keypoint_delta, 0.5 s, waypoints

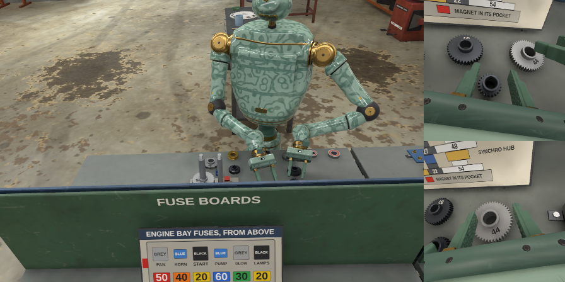R 200 950 944, 22 56 -80, -97 2 -25, 60. L 331 959 997, -26 57 -78, -95 -2 30, 47. Base. Camera 1018, -3 60 80, 100 5 0

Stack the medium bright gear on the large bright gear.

R518504486506500505507500500 L500500500 B500500500
